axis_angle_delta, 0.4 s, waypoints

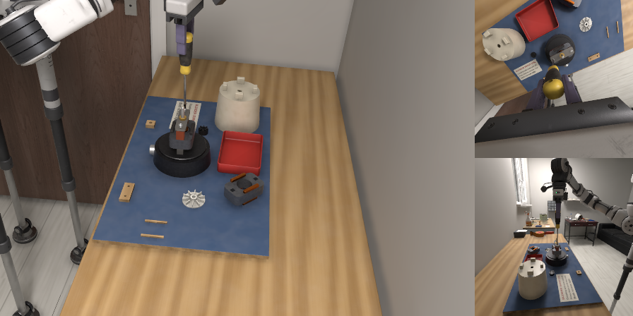R 641 48 319, 0 0 -100, 11 -99 0, 32. Base. Camera 1122 -900 827, -26 75 -61, 92 38 8

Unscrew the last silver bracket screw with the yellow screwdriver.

position: 0.0 0.0 0.0; rotation: -0.01 -0.01 -1.00 2.3; gripper: 0.0
base: 0.0 0.0 0.0
